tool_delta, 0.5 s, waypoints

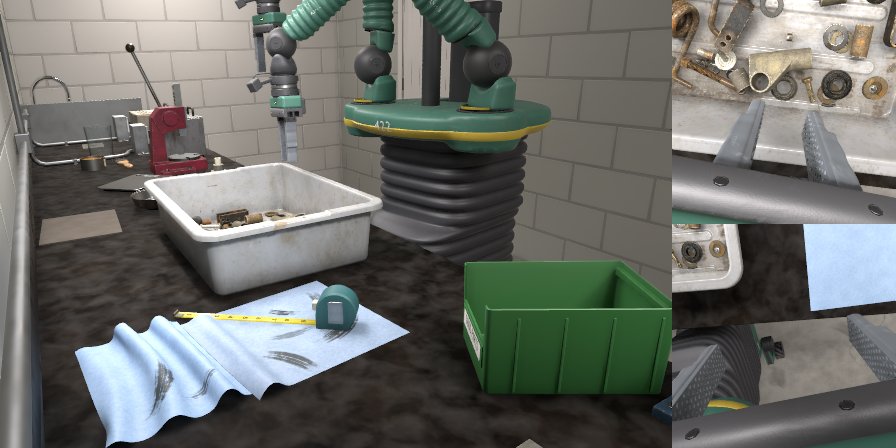R -183 28 1554, 0 100 0, -62 0 78, 110. L -122 232 1261, 2 100 -6, -38 6 92, 36. Base. Camera 420, -1 31 95, 100 3 0

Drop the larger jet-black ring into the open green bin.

R500500500 L512579567493499490500 B500500500
